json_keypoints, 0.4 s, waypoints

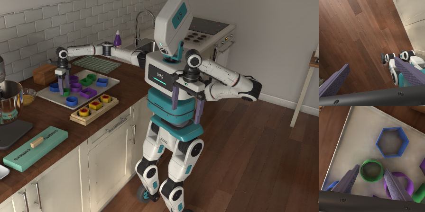R 416 -602 34, 0 0 -100, -80 -60 0, 72. L 320 361 311, 0 0 -100, 0 -100 0, 128. Base. Camera 1234 1130 1017, -61 -62 -50, -74 66 8
{"right": {"points": [415.8, -602.3, 153.8, 452.9, -574.7, 33.9, 379.2, -629.4, 33.6]}, "left": {"points": [320.0, 360.5, 430.6, 320.1, 286.5, 310.6, 320.1, 434.5, 310.6]}, "base": [0.0, 0.0, 0.000]}

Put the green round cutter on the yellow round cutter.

{"right": {"points": [415.8, -602.4, 154.0, 446.5, -579.6, 34.1, 385.7, -624.7, 33.9]}}
